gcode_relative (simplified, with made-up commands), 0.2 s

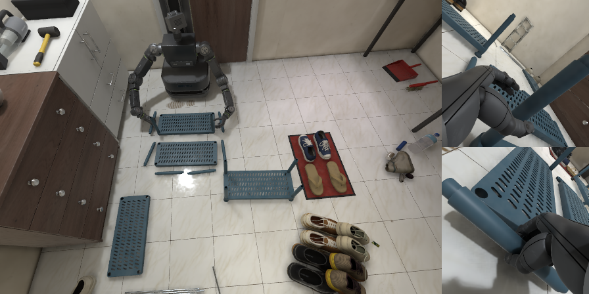R 508 -303 32, -3 -3 -100, 16 99 -4, 1, tips 13 30 103, 21 45 104, 5 42 104, -8 36 47, -18 35 42. L 603 275 134, 29 -96 -1, -96 -29 0, 54, tips 12 -6 104, 20 -73 106, 5 -73 105, -8 -34 55, -18 -33 50. Base. Camera 1633 356 1559, -49 -2 -87, 1 100 -3

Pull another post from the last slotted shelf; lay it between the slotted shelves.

T1 G91 G1 X0.2 Y0.3 Z-9.3 A-0.1 B-0.6 C0.9 S0.0
T1 M100 (index) 0.3 -1.0 -1.2
T2 G91 G1 X4.9 Y-15.5 Z0.3
